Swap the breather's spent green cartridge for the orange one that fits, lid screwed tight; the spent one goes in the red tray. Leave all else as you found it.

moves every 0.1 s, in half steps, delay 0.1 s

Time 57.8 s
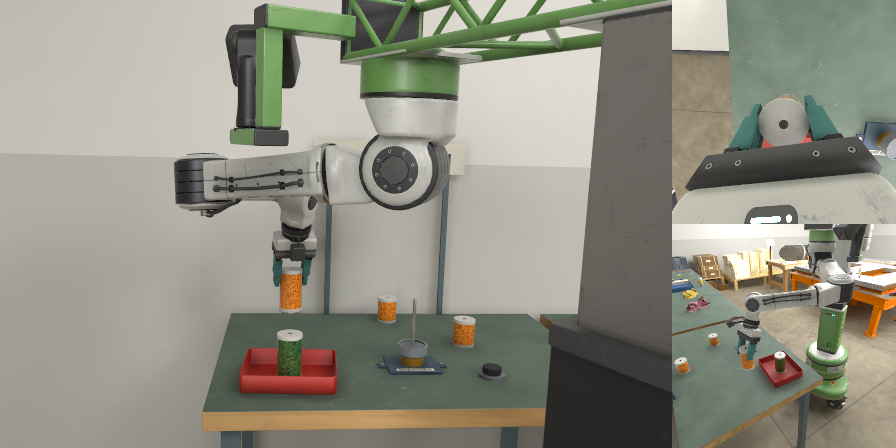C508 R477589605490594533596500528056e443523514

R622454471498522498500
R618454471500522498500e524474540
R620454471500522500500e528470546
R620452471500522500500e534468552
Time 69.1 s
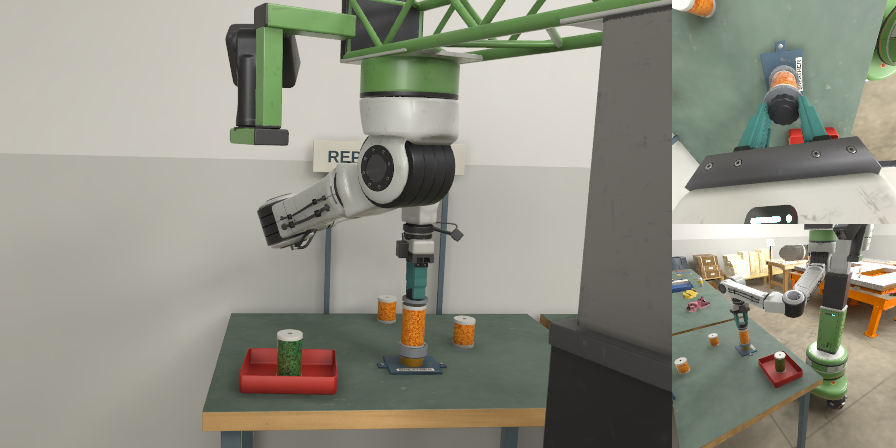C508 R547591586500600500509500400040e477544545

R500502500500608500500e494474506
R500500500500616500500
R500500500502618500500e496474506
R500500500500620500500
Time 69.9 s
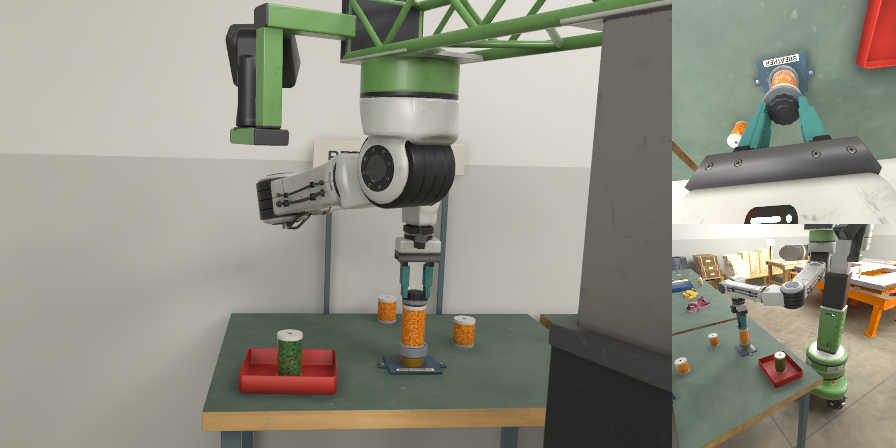C508 R547591586500600500400500501040e475533547

R500500500500620500500
R500500500500618500500e496480502
R500500500500618500500
R500500500500620500500e498484502
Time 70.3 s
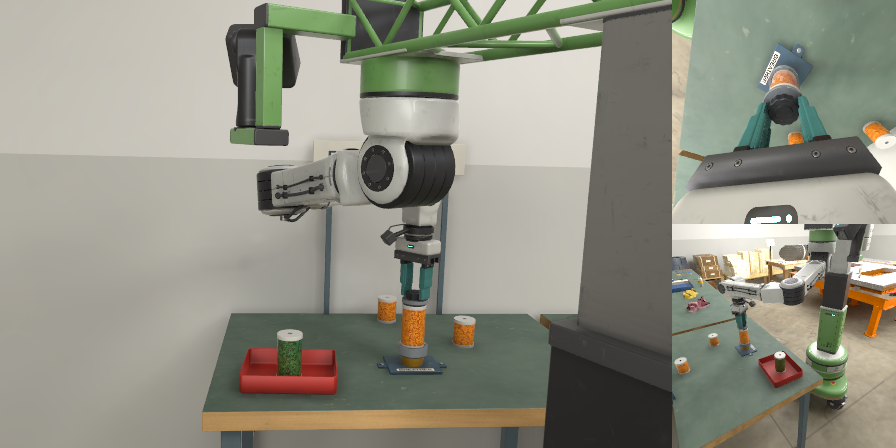C508 R547591586500600500437500577040e474529548

R500500500500620500500
R500500500500618500500e502484504
R500500500500618500500
R500500500500620500500e500486502
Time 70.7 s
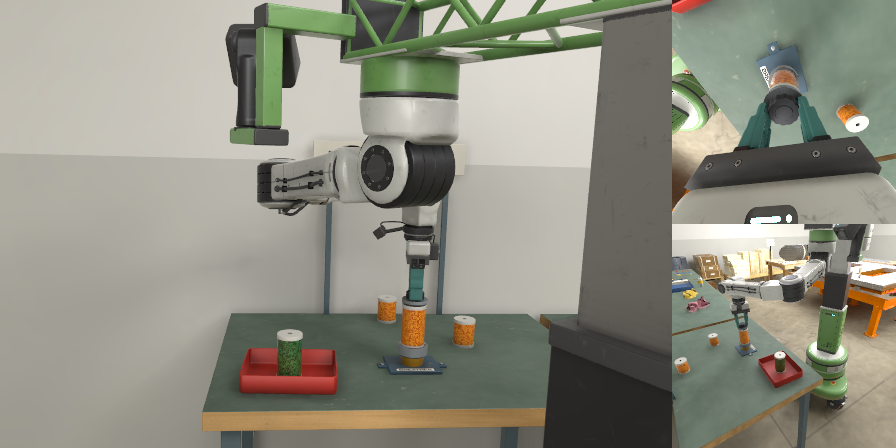C508 R547591586500600500519500598040e474526549

R500500500500620500500
R500500500500618500500e504488504
R500500500500618500500
R500500500500620500500e500486502
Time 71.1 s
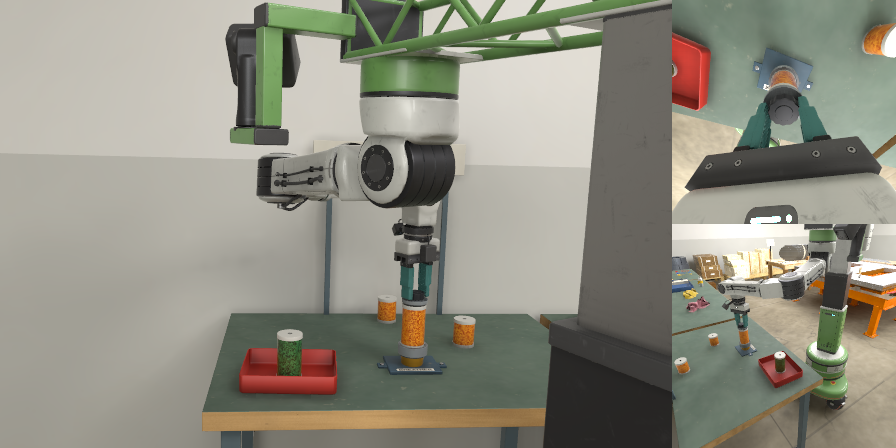C508 R547591586500600500587500549040e474523549

R500500500500616500500
R500500500500602500500
R500500500500582500500e502492502
R500500500500548500500
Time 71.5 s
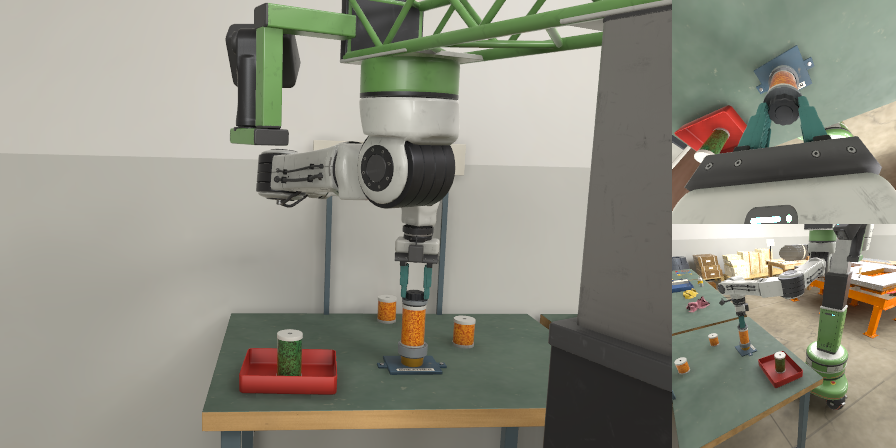C508 R547591586500600500596500472040e474522549

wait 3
R500500500500500500512
R500498500
hold
R500498500500496500500
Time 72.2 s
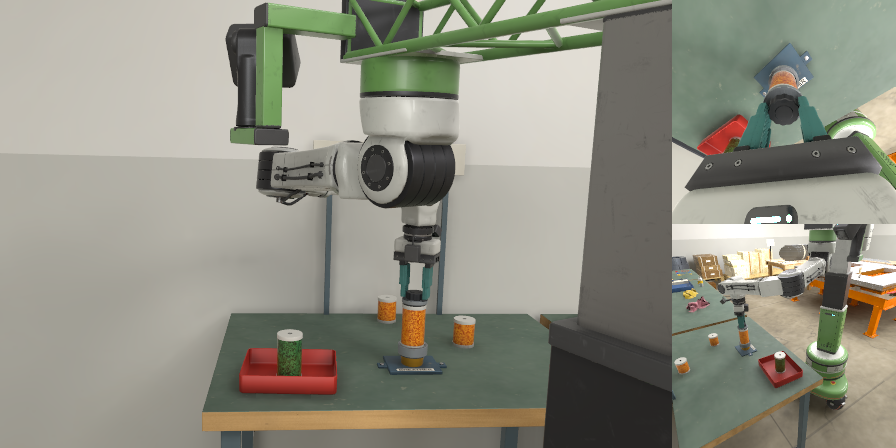C508 R547591586500600500591500459040e474521549

R500498500500470500500
R500498500500440500500
R500500500500412500500e500502500
R502500500500392500500
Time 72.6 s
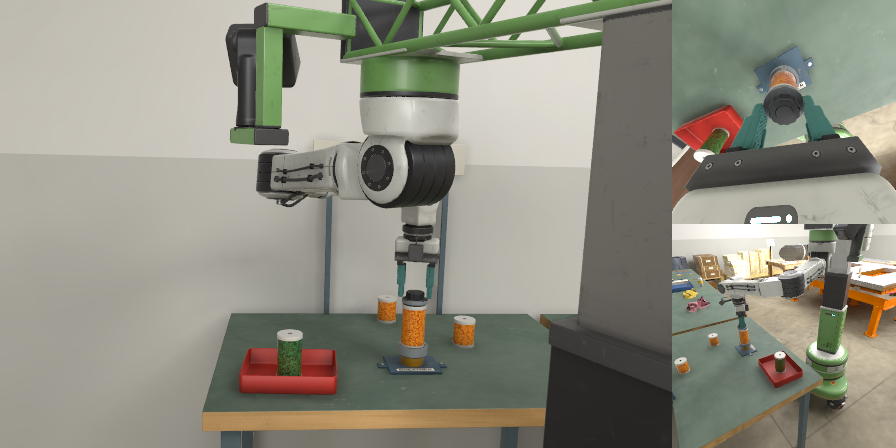C508 R547591586500600500599500488052e474521549

R502500498500384500500
R500500498500382500500e500512498
R500500500500380500500
R500500500500380500500e502508500
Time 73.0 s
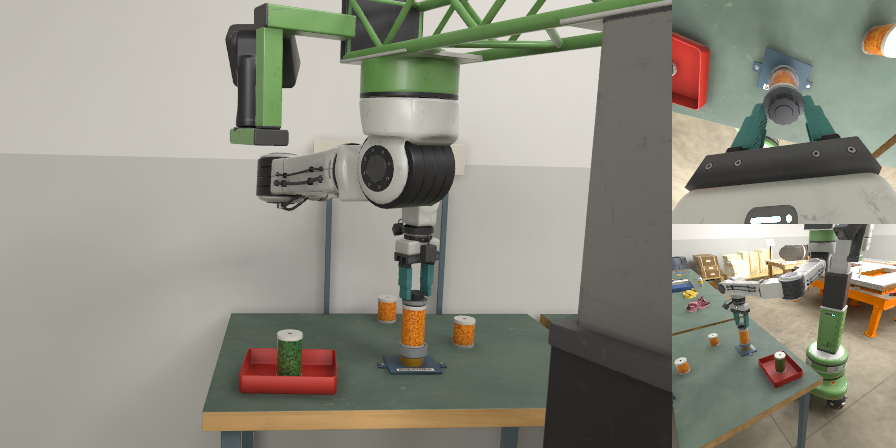C508 R547591586500600500574500567052e474523549

R500500500500382500500
R500498500500382500500
R500500500500380500500e500512498
R500500500500380500500
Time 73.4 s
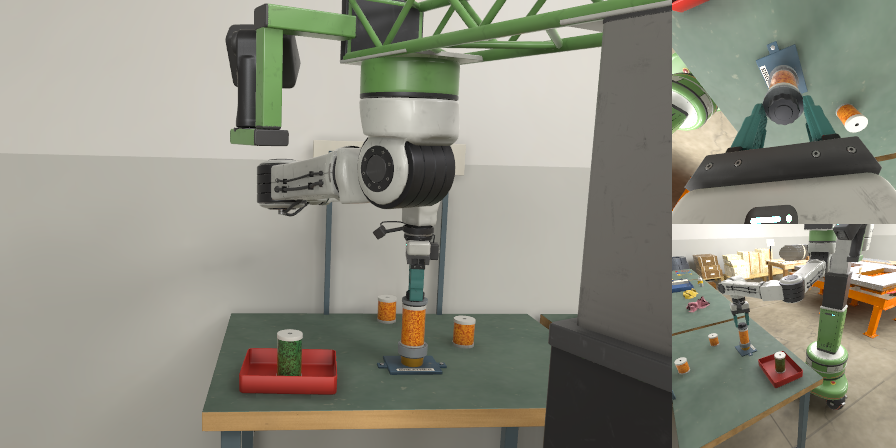C508 R547591586500600500496500600052e474526549

R500500500500382500500e500510498
R500500498498382500500
R500498498500382500500
R500500500500382500500e500518496
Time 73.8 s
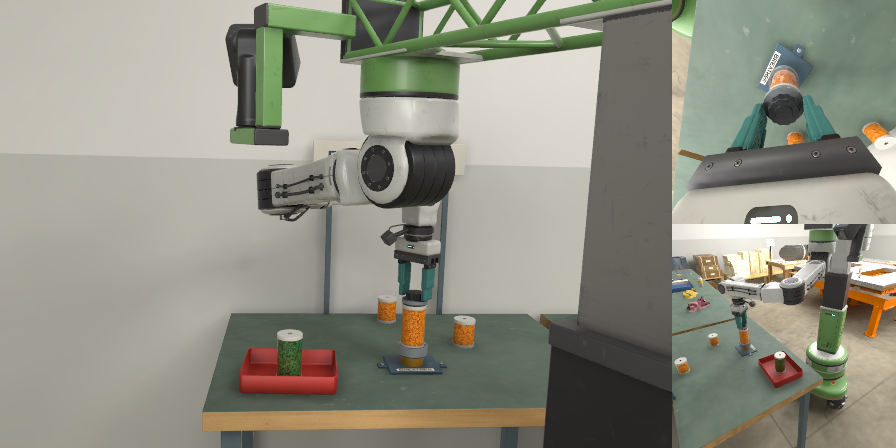C508 R547591586500600500421500561052e474529548

R500500500500380500500
R500500500500380500500e502520496
R500500498500382500500
R500500500500382500500e502520496
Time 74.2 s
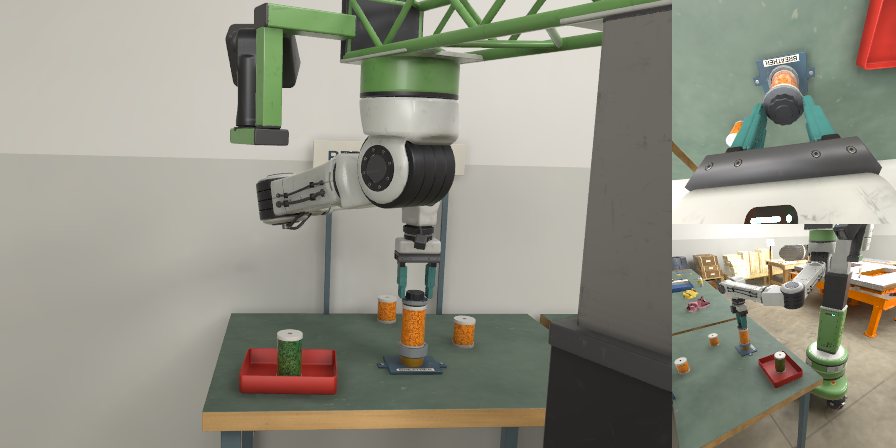C508 R547592586500600500402500478052e475533547

R500500500500382500500
R500500500500380500500e502522494
R500498498500380500500
R500500500500384500460e504524494
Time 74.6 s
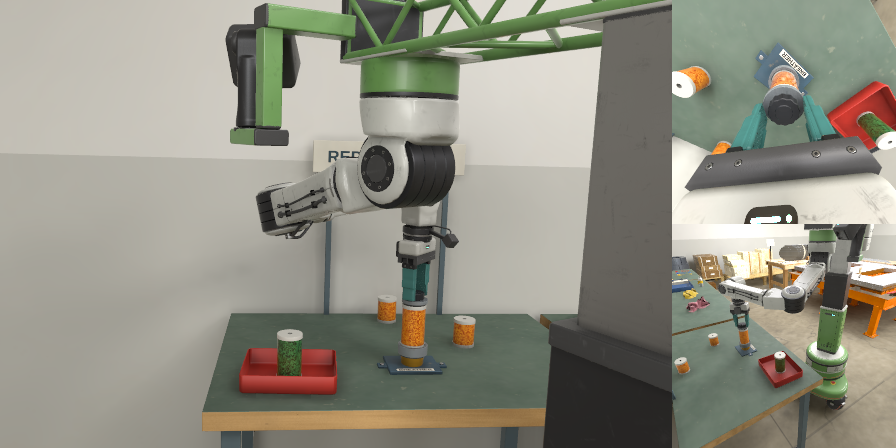C508 R547592586500600500455500411052e475538546

R500500500500400500460
R500500500500422500460
R500498500500456500500
R502500500500490500500
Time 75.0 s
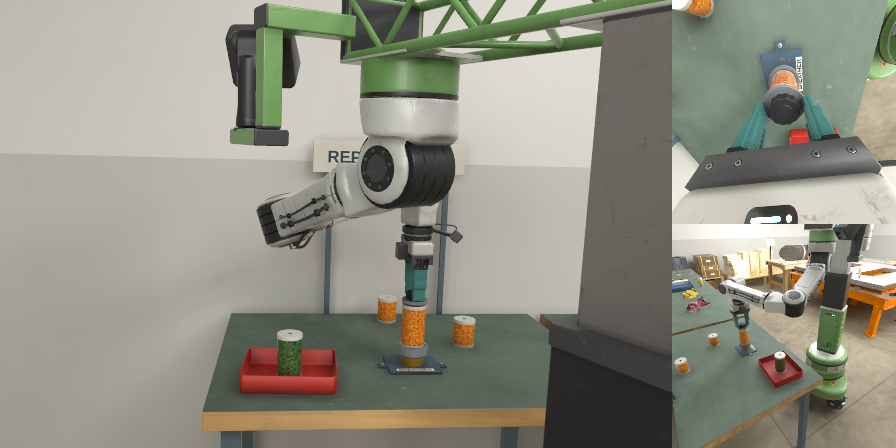C508 R547592586500600500519499402051e476543545

R500500500502530500460e498486504
R500500500502564500490
R500500500500592500490
R500500500500610500490e496470508
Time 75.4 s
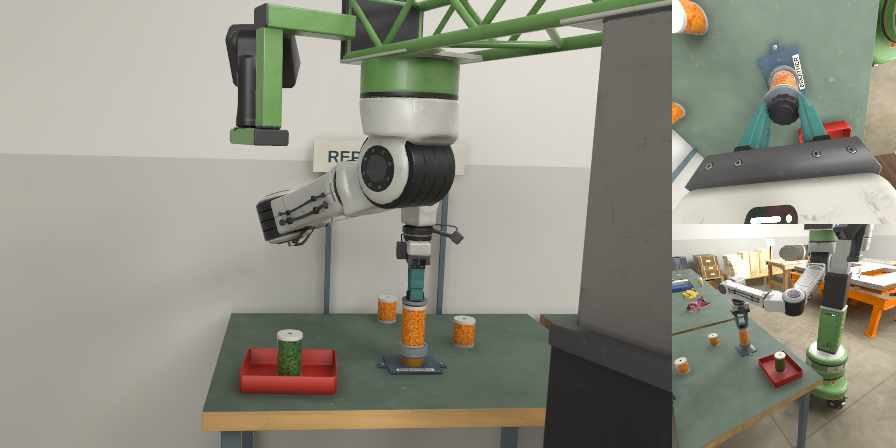C508 R547592586500600500490500400040e476542545

R500500500502618500500
R500500500502620500500
R500500500500618500500e498476506
R500500500500618500500
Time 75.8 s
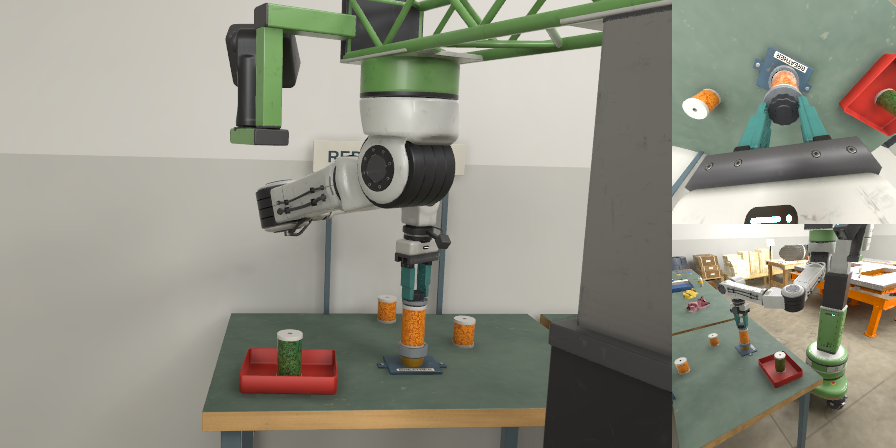C508 R547592586500600499418500443040e475537547

R500500500502620500500e496476504
R500500500500620500500
R500500500500618500500
R500500500500618500500e498478504
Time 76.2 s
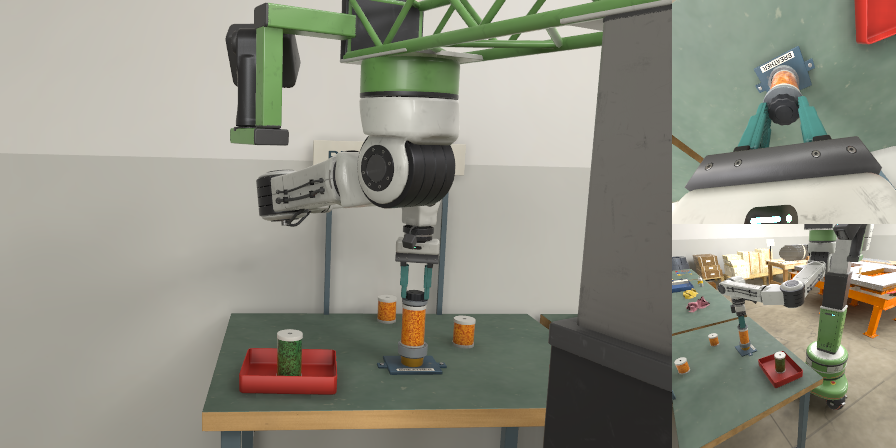C508 R547592586500600500404500526040e474532548

R500500500500620500500
R500500500500620500500
R500500500500618500500e498484502
R500500500500618500500
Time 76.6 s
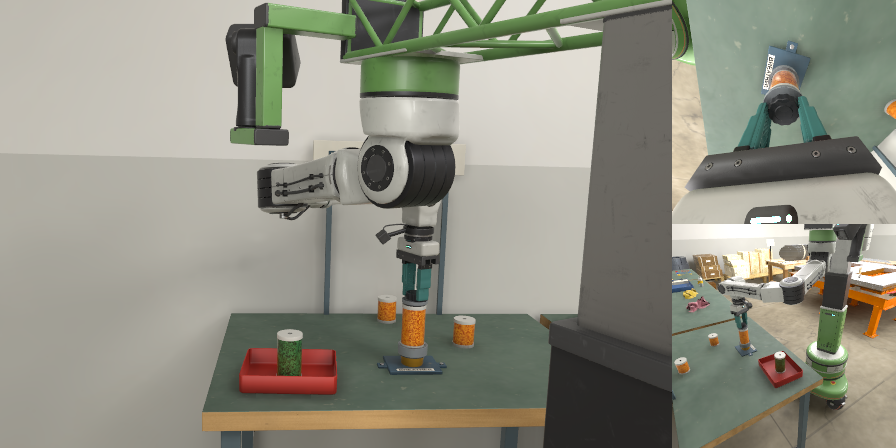C508 R547592586500600500458500591040e474528548

R500500500500620500500e498484502
R500500500500620500500
R500500500500618500500e500486502
R500500500500618500500
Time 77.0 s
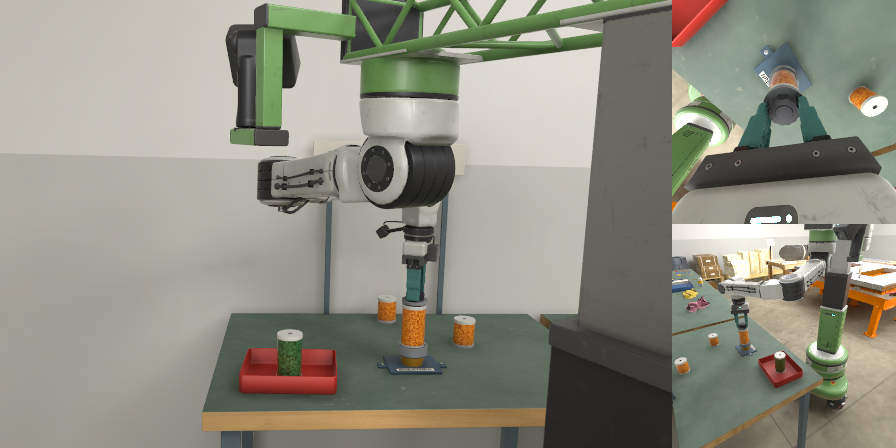C508 R547592586500600500543500590040e474525549

R500500500500620500500e500486502
R500500500500620500500
R500500500500618500500
R500500500500616500500e502490502
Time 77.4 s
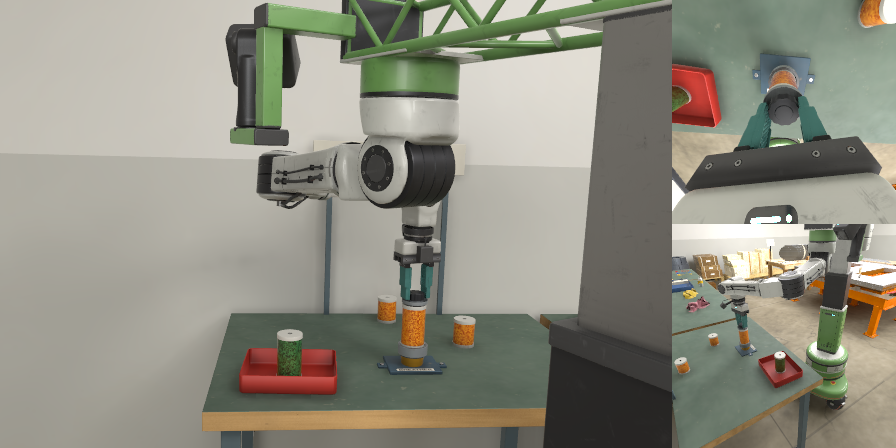C508 R547592586500600500597500525040e474522549

R500500500500602500500
R500500500500582500500
R500500500500548500500
R500500500500518500500
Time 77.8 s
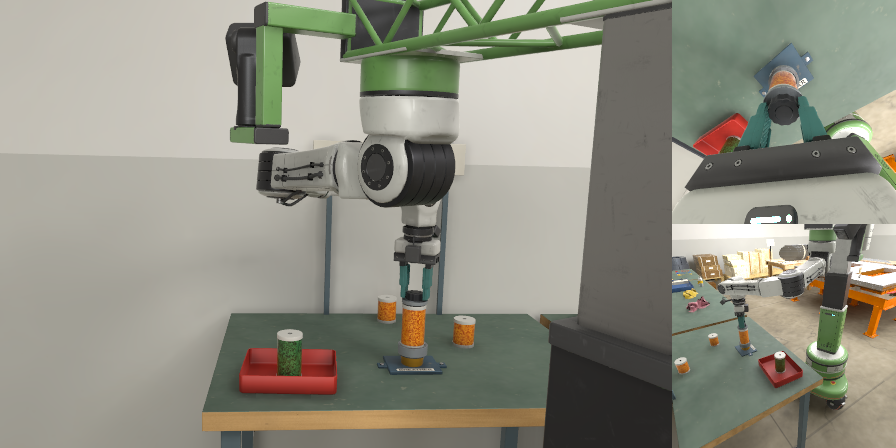C508 R547592586500600500591500458040e474521549

hold
hold
R500500500500500500512
R500498500
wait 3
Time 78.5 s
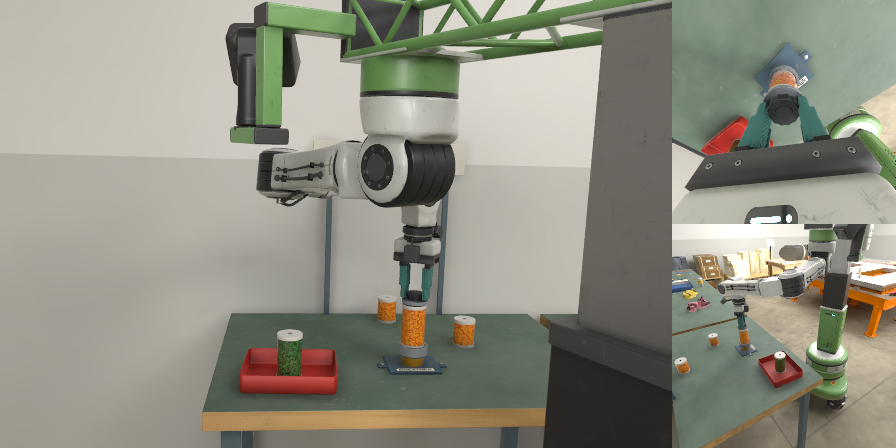C508 R547592586500600500589500455043e474521549

hold
hold
hold
R500498500500494500500
R500498500500468500500e502494502
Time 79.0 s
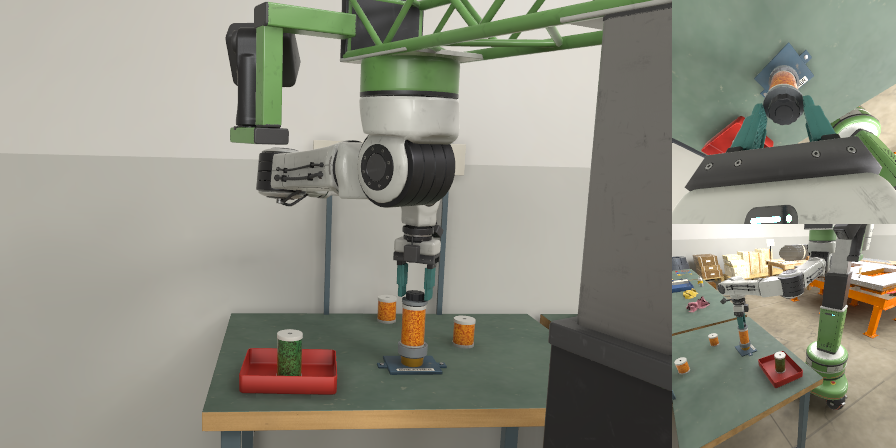C508 R547592586500600500590500456052e474521549

R500500500500436500500
R500500500500408500500
R500500500500390500500e502508500
R500500500500384500500
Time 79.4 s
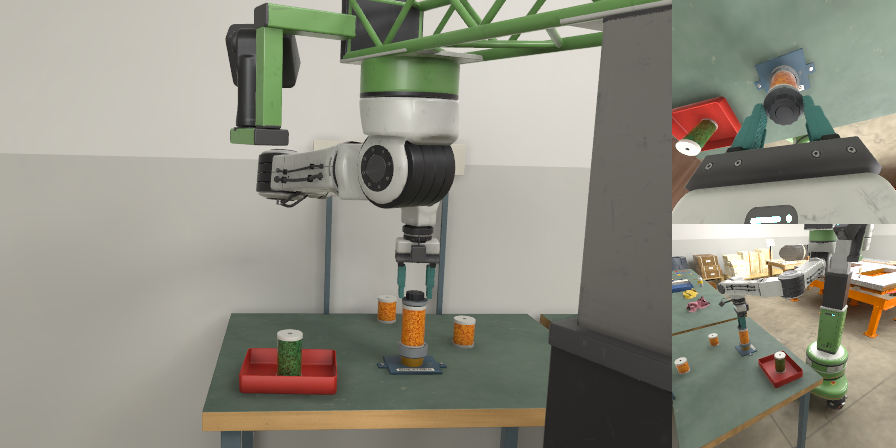C508 R547592586500600500600500506052e474522549

R502500498500382500500e502508500
R500500498500380500500
R500498500500382500500e500512498
R500500500500382500500
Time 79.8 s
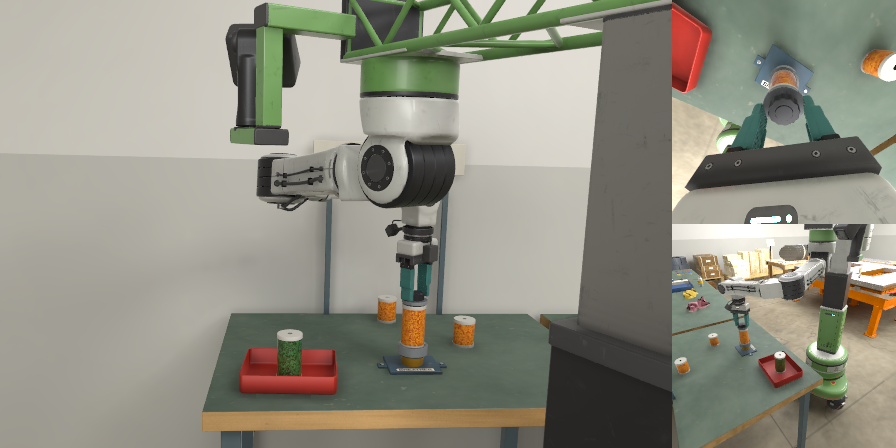C508 R547592586500600500559500581052e474524549

R500500500500380500500e502508500
R500500498500380500500
R500498500500382500500
R500500500500382500500e502516498
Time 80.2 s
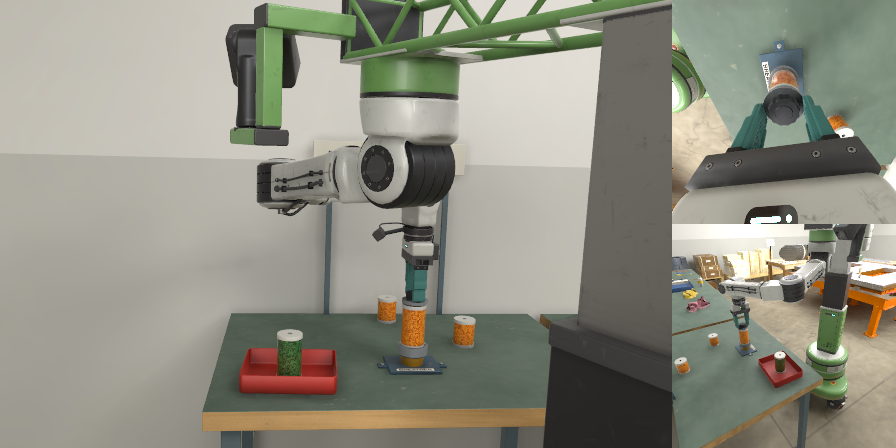C508 R547592586500600500476500597052e474526549

R500500500500382500500
R500500498500380500500e502514498
R500500500500380500500
R500500500500382500500e502514498
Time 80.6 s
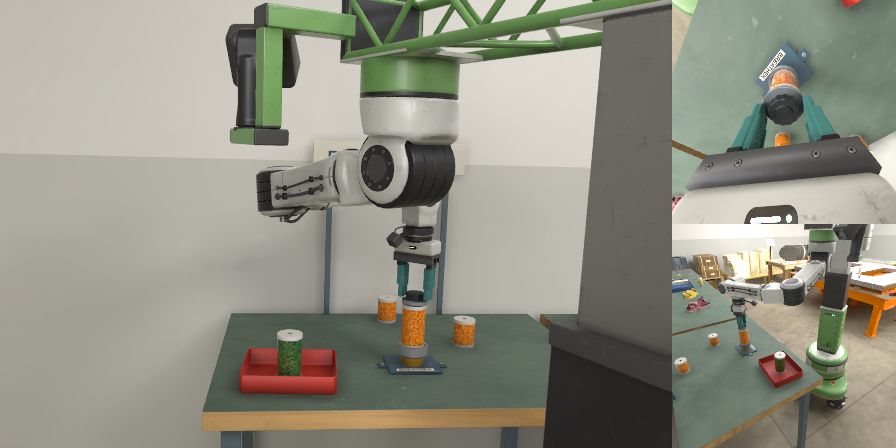C508 R547592586500600500410500544052e474530548

R500500500500382500500
R500498500500382500500
R500500500500380500500e500522494
R500500500500380500500
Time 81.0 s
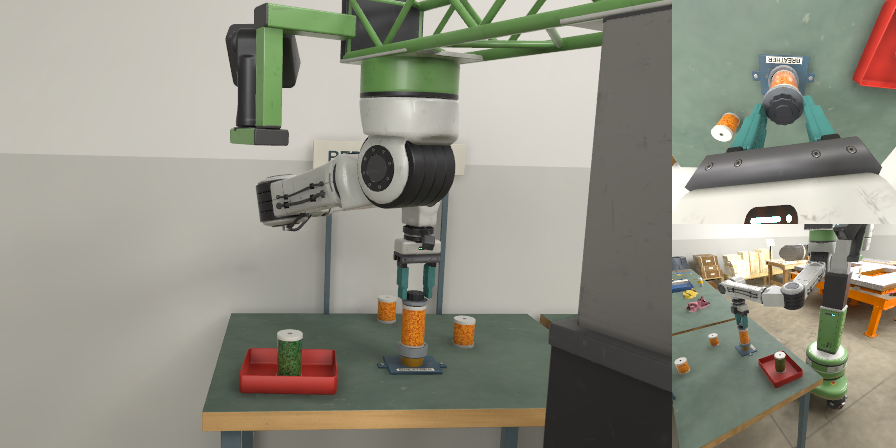C508 R547592586500600500409500459052e475534547

R500500498500382500500e502522494
R502500498500382500500
R500498500500384500460e504524494
R500500500500398500460
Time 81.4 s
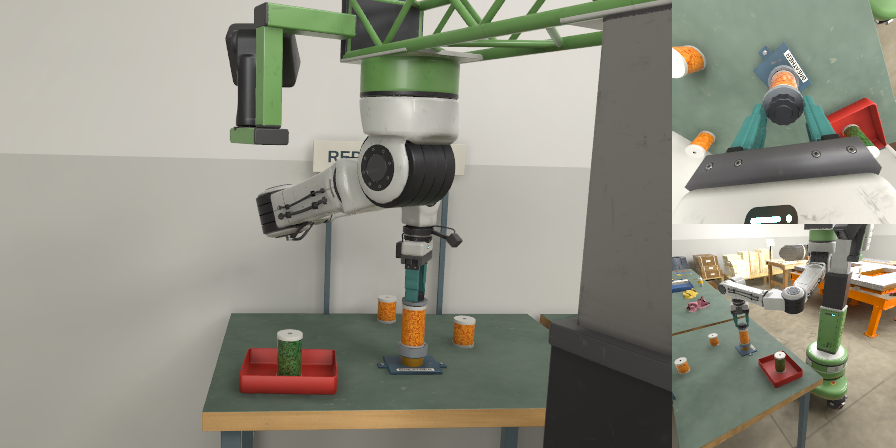C508 R547592586500600500473500404052e475539546

R500500500500418500460
R502500500502452500500e502508498
R502500500500488500460
R500500500500530500490
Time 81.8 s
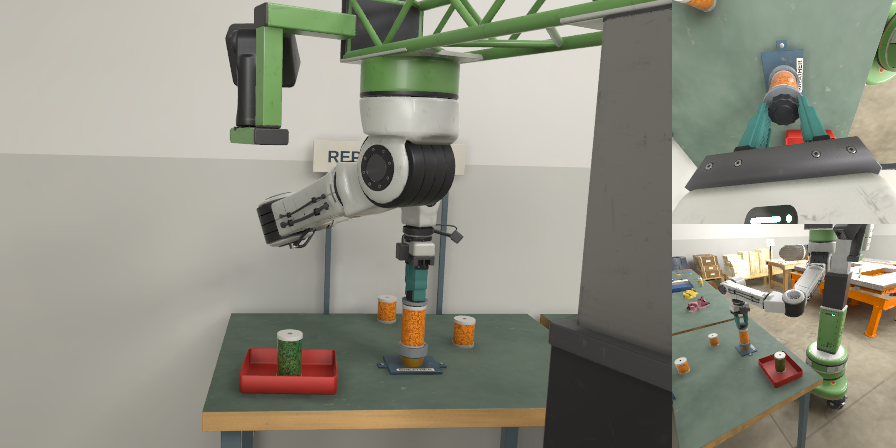C508 R547592586500600500522500402039e476543545

R500500500500564500490
R500500500500592500490e494476506
R500500500500610500500
R500500500500618500500
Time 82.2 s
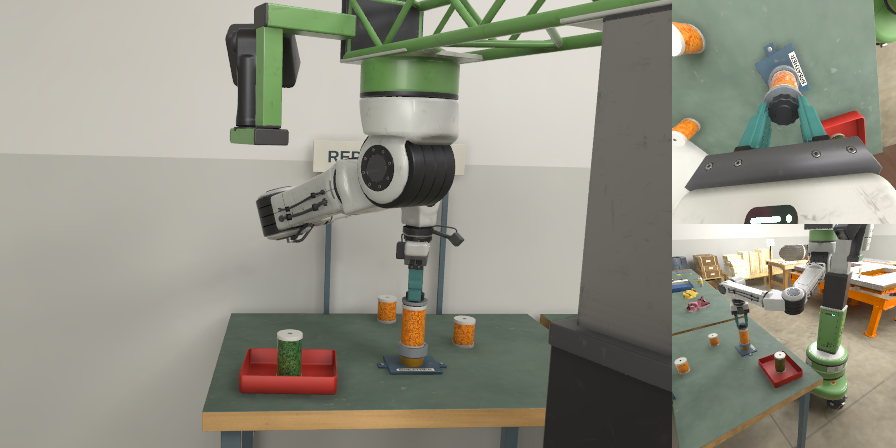C508 R547592586500600500470500404039e475540546

R500500500500620500500e496474506
R500500500500618500500
R500500500500618500500e498474506
R500500500500620500500
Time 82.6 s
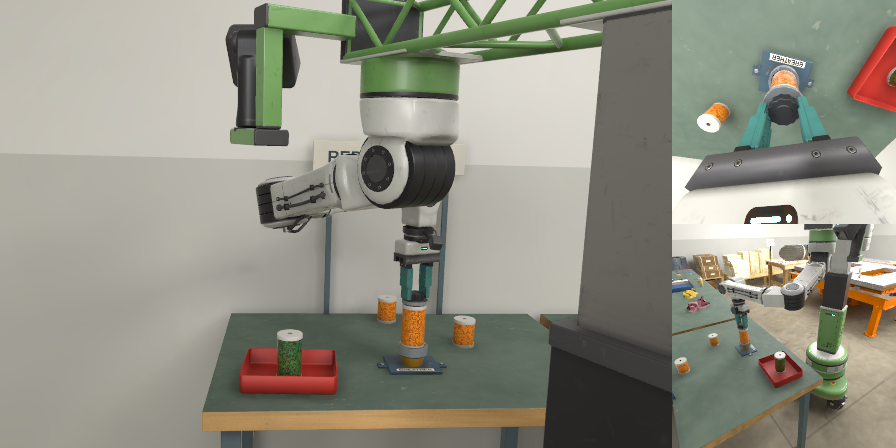C508 R547592586500600500408500461039e475535547

R500500500500620500500
R500500500500618500500e498478504
R500500500500618500500
R500500500500620500500
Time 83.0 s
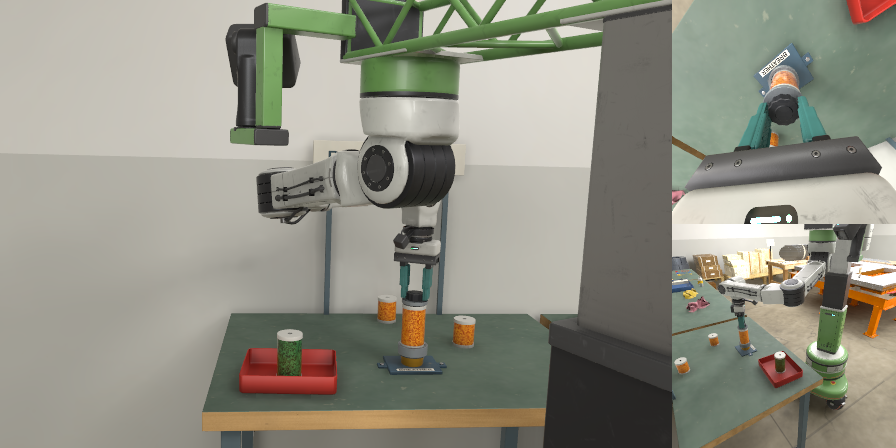C508 R547592586500600500411500546039e474530548

R500500500500620500500e496480502
R500500500500618500500
R500500500500618500500
R500500500500620500500e500488502
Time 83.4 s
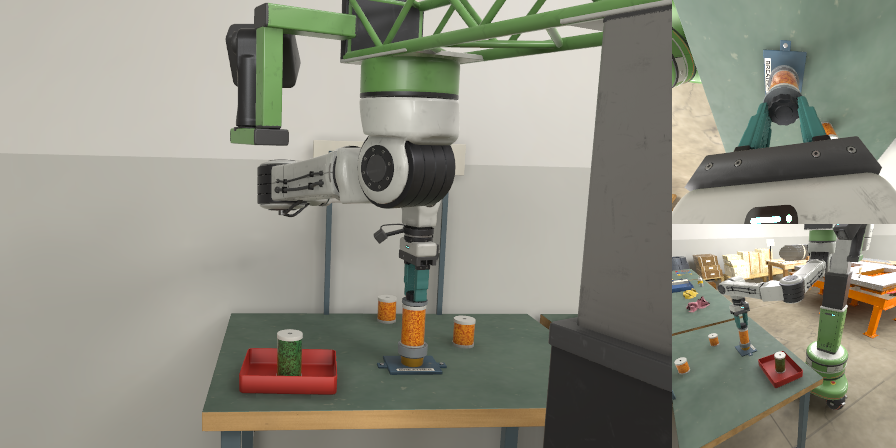C508 R547592586500600500478500598039e474527549

R500500500500620500500
R500500500500618500500e498482502
R500500500500618500500
R500500500500620500500
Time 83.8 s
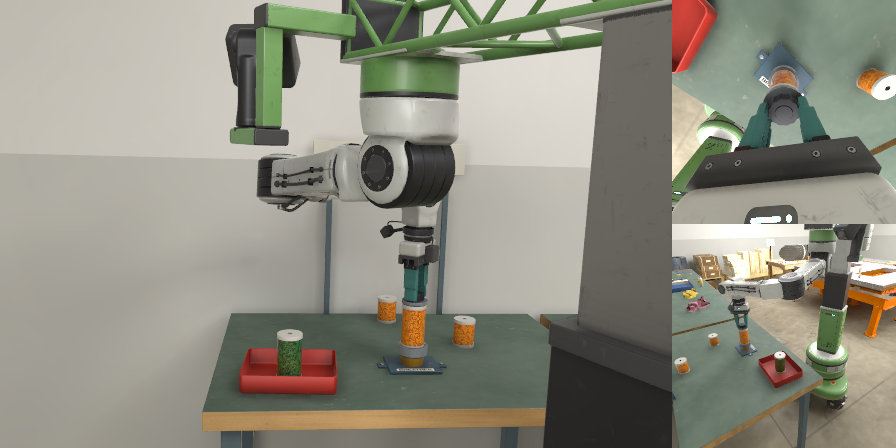C508 R547592586500600500561500579039e474524549

R500500500500620500500e500486502
R500500500500618500500
R500500500500616500500
R500500500500602500500e502490502
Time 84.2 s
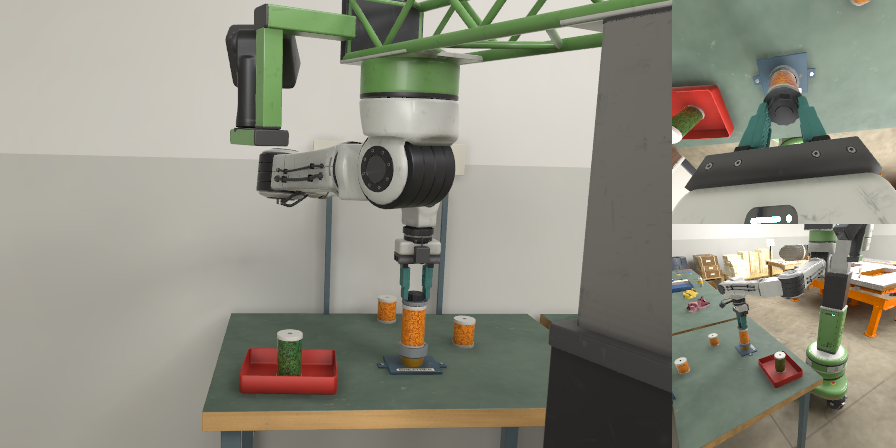C508 R547592586500600500600500504039e474521549

R500500500500582500500
R500500500500548500500
R500500500500518500500
hold
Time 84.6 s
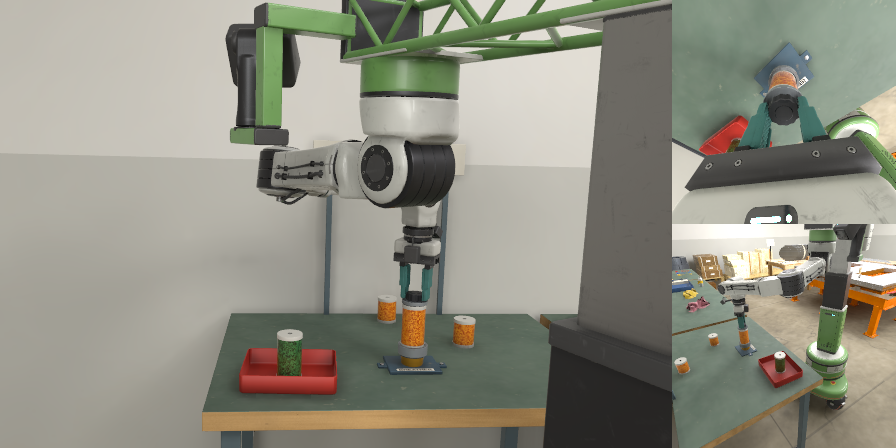C508 R547592586500600500590500456039e474520550

hold
R500500500500500500513
R500498500
hold
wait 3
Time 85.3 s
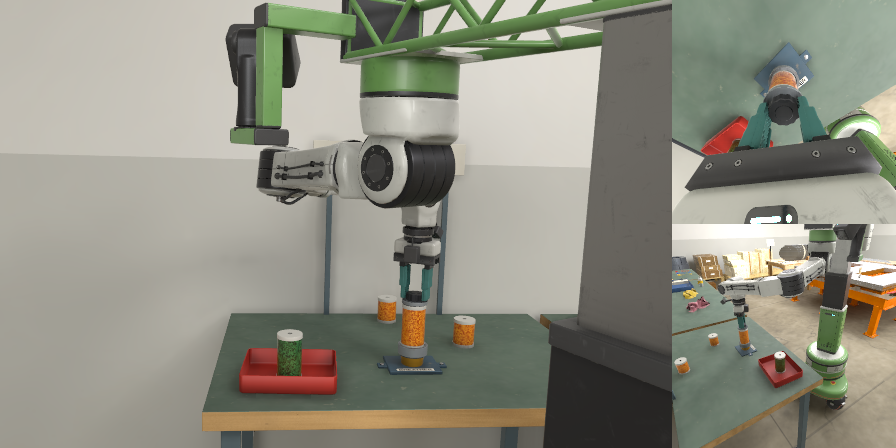C508 R547592586500600500589500455043e474520550

hold
hold
R500498500500494500500
R500498500500468500500
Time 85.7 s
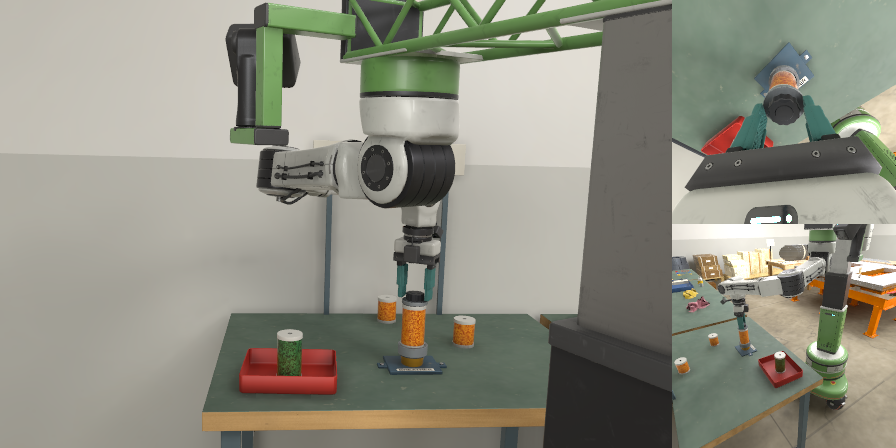C508 R547592586500600500590500456052e474520550

R500500500500436500500
R500500500500408500500e500502500
R500500500500392500500
R500500500500384500500
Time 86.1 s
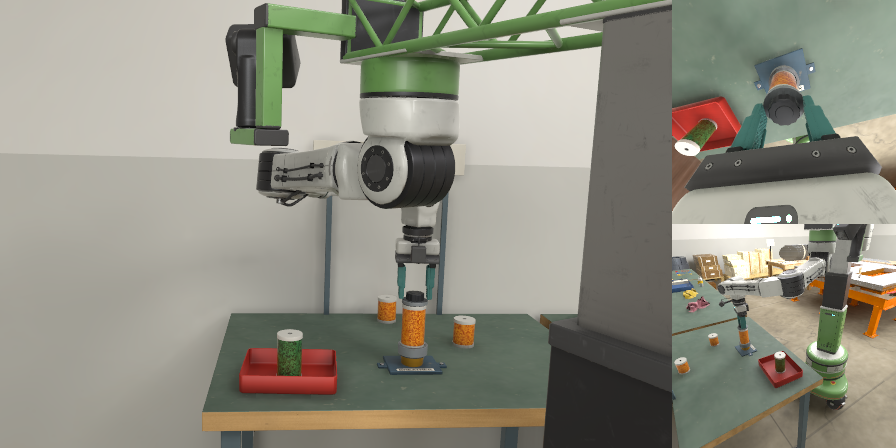C508 R547592586500600500600500507052e474521549

R500500498500382500500e500512498
R500500498500380500500
R500498500500380500500e502506500
R500500500500382500500
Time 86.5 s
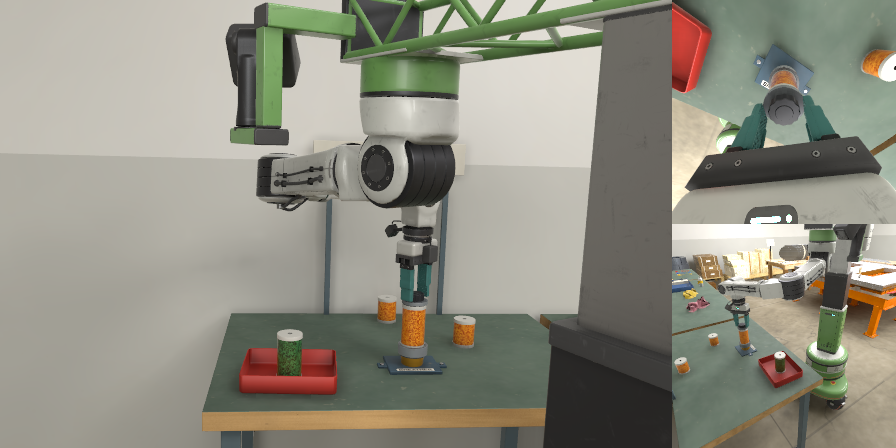C508 R547592586501600500559500581052e474524549

R500500500500382500500
R500500500500382500500e500512498
R500500500500380500500
R500498500500380500500
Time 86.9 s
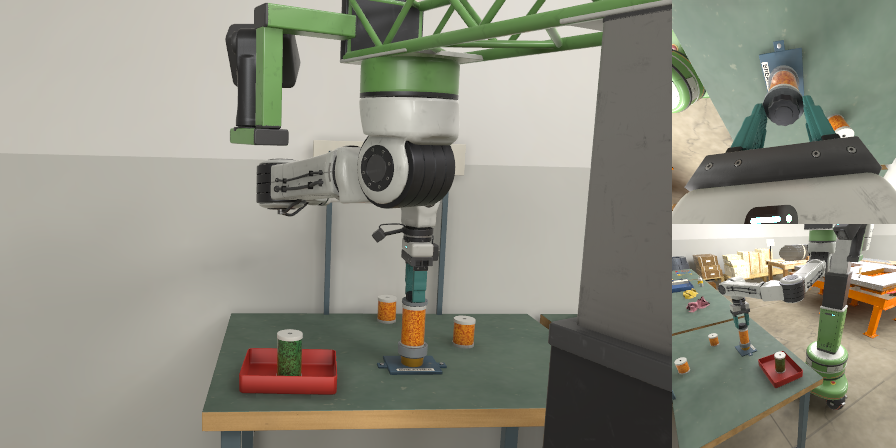C508 R547592586500600500476500597052e474526548

R500500498500382500500e502514498
R500500498498382500500
R500498500500382500500e502514498
R500500500500380500500
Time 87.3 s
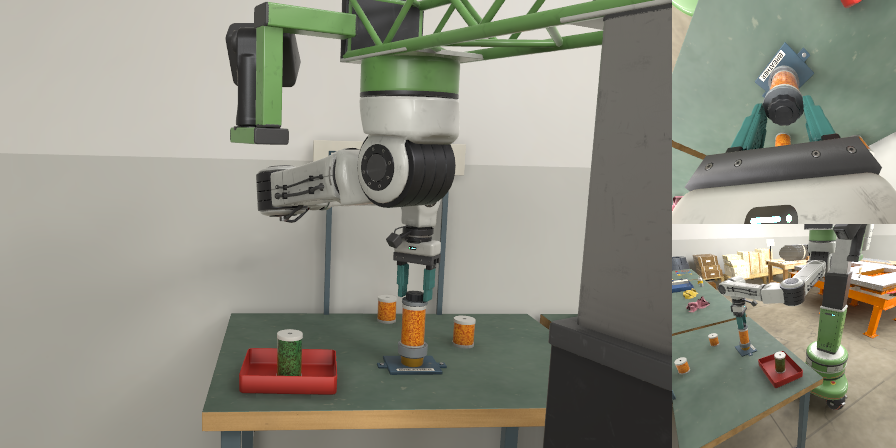C508 R547592586500600500410500544052e474530548

R500500498500380500500e500518496
R502500500500382500500
R500500500500382500500e504516498
R500500500500382500500
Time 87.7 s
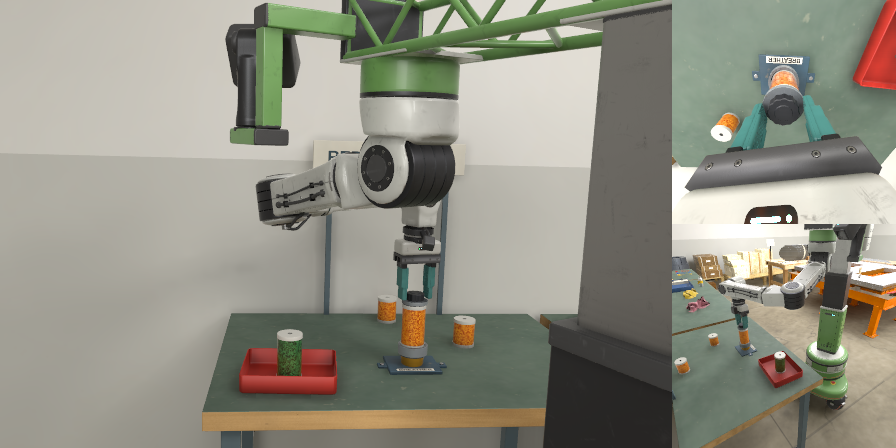C508 R547592586500600500409500459052e474534547

R500498500500380500500
R500500500500380500500e504526494
R500500500500384500460
R500500500500398500460e504518496
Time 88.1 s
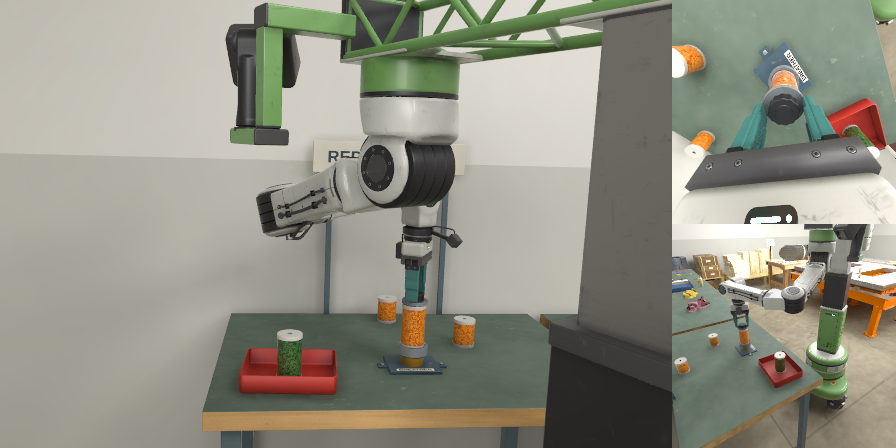C508 R547592586500600500473500404052e475539546

R502500498500418500460
R502498498500454500500
R500498500500490500460
R500500500500530500460
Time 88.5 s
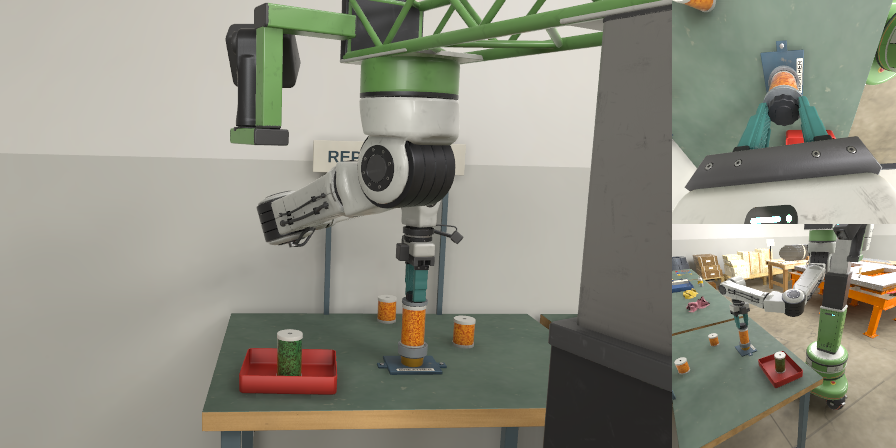C508 R547592586500600500521500402040e476542545

R500500500500564500500
R500500500500592500500e494476506
R500500500500610500500
R500500500500616500500e494472506
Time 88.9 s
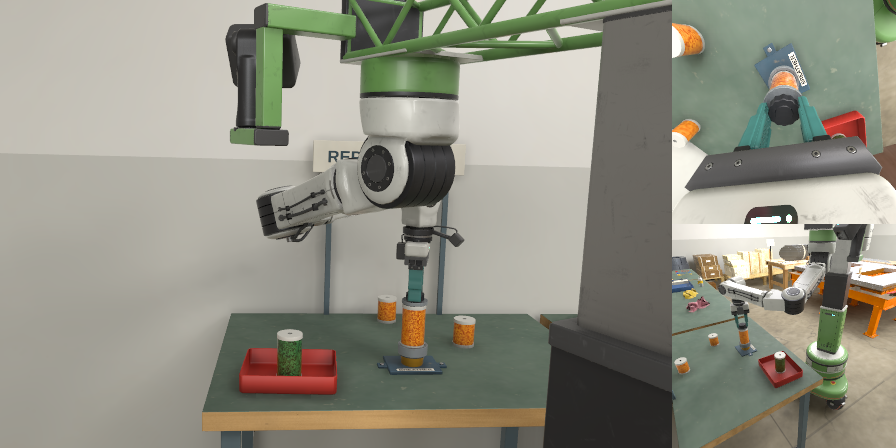C508 R547592586500600500470500405040e475540546

R500500500500618500500
R500500500500618500500e498474506
R500500500500620500500
R500500500500620500500
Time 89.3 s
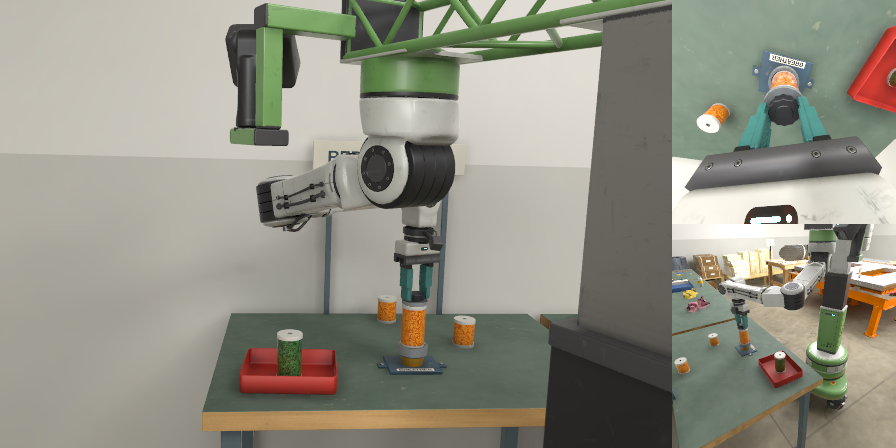C508 R547592586500600500408500461040e475534547

R500500500500620500500e498480504
R500500500500618500500
R500500500500618500500e498478504
R500500500500620500500
